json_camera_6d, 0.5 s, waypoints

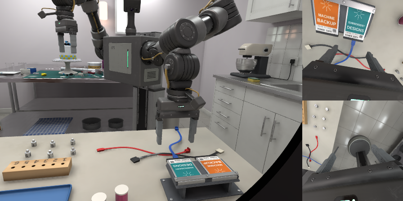R -364 -220 811, -4 96 26, -72 -21 66, 110. L 71 112 545, -4 96 26, -98 1 -19, 87. Camera 1148, 4 -96 -26
{"right": {"position": [-0.364, -0.220, 0.811], "rotation": [-0.695, 0.161, -0.701, -0.718, -0.209, 0.664], "gripper": 0.110}, "left": {"position": [0.071, 0.112, 0.545], "rotation": [0.189, 0.265, -0.946, -0.981, 0.015, -0.192], "gripper": 0.087}}

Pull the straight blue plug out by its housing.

{"right": {"position": [-0.364, -0.221, 0.812], "rotation": [-0.695, 0.161, -0.701, -0.718, -0.209, 0.664], "gripper": 0.110}, "left": {"position": [0.073, 0.116, 0.545], "rotation": [0.197, 0.259, -0.946, -0.980, 0.014, -0.200], "gripper": 0.087}}
